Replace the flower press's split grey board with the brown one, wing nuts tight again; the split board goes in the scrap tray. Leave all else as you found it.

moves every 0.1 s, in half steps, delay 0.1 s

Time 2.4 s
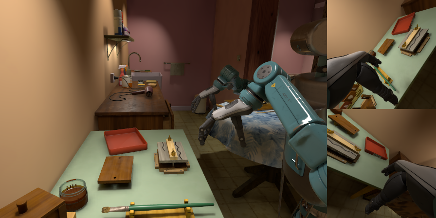C517 R555579508500600500402500522096t515488623i521606624m504606625e620556559 L545568394500600500598500478096t515512623i521394624m504394625e577553324

hold
L500498500
R500502500 L500496500
Re504496500 L500492500e500496502
Re508492500 L500488500e502494502
Re510490498 L502484500e504490502
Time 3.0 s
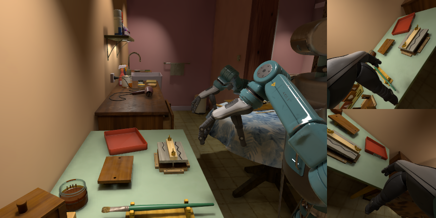C517 R555579508500600500402500522096t515488623i521606624m504606625e620555559 L545567394500600500598500478096t515512623i521394624m504394625e577552324

Re510488498 L502482500e504486502
Re510486498 L500478500e504482502
Re512484497 L500474500e504478504
R500502500e514482497 L500470500e506476504
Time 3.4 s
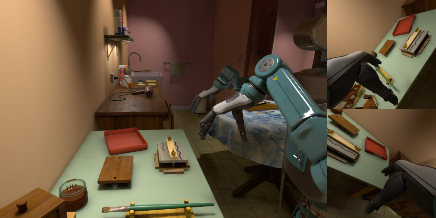C517 R555579508500600500402500522096t515488623i521606624m504606625e623552558 L545563394500600500598500478096t515512623i521394624m504394625e578548325

Re516480497 L500468500e508472502
Re516478495 L500466500e508468502
Re516476495 L500464500e508466502
Re516476495 L500462500e508466504
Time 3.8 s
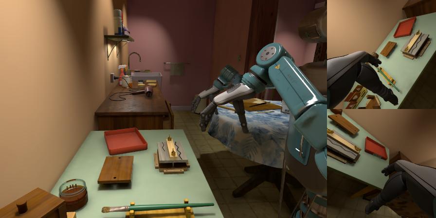C517 R555579508500600500402500522096t515488623i521606624m504606625e626547558 L545555394500600500598500478096t515512623i521394624m504394625e580541325

Re516474495 L500460500e508464504
Re516474493 L500456500500500502500e508460504
Re516472493 L500456500e508460504
Re514472493 L500456500e508458504
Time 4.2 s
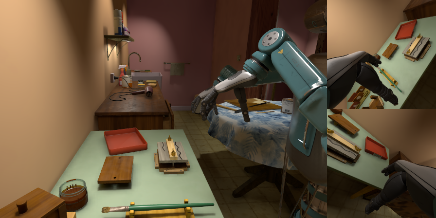C517 R555579508500600500402500522096t515488623i521606624m504606625e629542556 L545546394500600500598500478096t515512623i521394624m504394625e582533326

Re514474493 L500454500e506458504
Re512474493 L500454500e504460506
Re512474493 L500454500e504462506
Re512474491 L500454500e504460506
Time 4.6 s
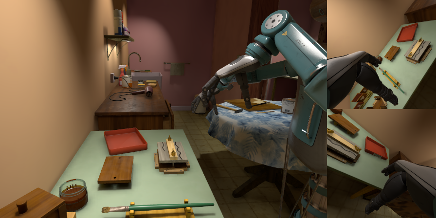C517 R555579508500600500402500522096t515488623i521606624m504606625e632536555 L545536394499600500598501478096t515512623i521394624m504394625e583525327

Re512472491 L500454500e504458504
Re510472492 L500458500e506460504
Re510472492 L500460500e506460504
Re510472492 L500460500e506460504
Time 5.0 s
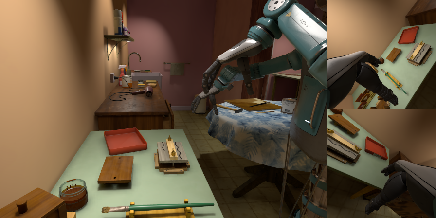C517 R555579508500600500402500522096t515488623i521606624m504606625e634530553 L545527394499600500598501478096t515512623i521394624m504394625e584516328

Re507472490 L500460500e506460504
Re507474490 L498462500e506462502
R500498500e507474490 L498464500e506464502
Re505474490 L500468500e506466502
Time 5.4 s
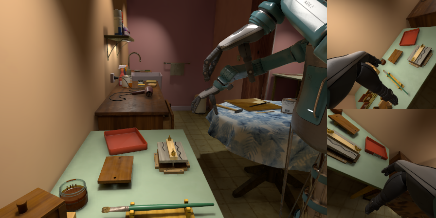C517 R555579508500600500402500522096t515488623i521606624m504606625e635524551 L545518394499600500598501478096t515512623i521394624m504394625e585508328

Re506476492 L500470500e504468502
Re504480492 L500474500e502474504
Re504484494 L500476500e500478504
Re504486494 L500478500500500498500e500482504
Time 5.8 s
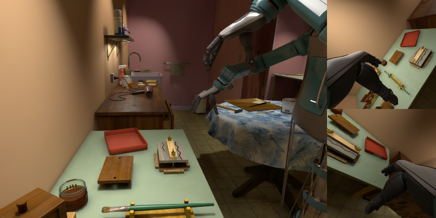C517 R555579508500600500402500522096t515488623i521606624m504606625e636520549 L545512394499600500598501478096t515512623i521394624m504394625e586502329

L500482500e500486504
L500486500e500490502
R500498500 L500490500
hold
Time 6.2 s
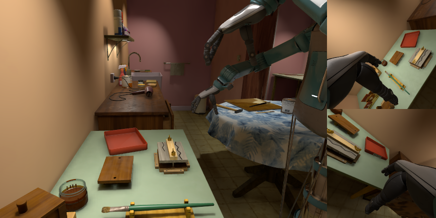C517 R555579508500600500402500522096t515488623i521606624m504606625e636518548 L545509394500600500598500478096t515512623i521394624m504394625e586500329

R500498500
hold
L500498500
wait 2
B501500501
B504498508
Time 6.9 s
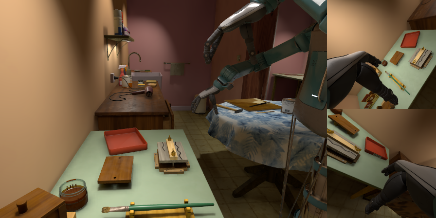C517 R555579508500600500402500522096t515488623i521606624m504606625e636518548 L545508394500600500598500478096t515512623i521394624m504394625e586500330

B510496520
B517494532
B523493543
B528491552
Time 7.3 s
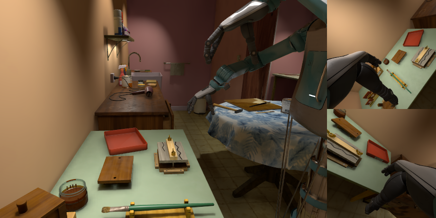C517 R545579503500600500401500514096t515488623i521606624m504606625e619518548 L543508388500600500599500486096t515512623i521394624m504394625e589500326

B532490560
B535489567
B537489572
B539488574
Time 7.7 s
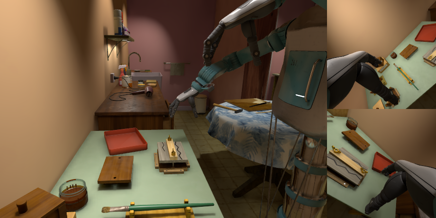C517 R516579482500600500400500492096t515488623i521606624m504606625e581518544 L540508370500600500600500508096t515512623i521394624m504394625e598500320

B539488574
B538489572
B536489569
B533490564
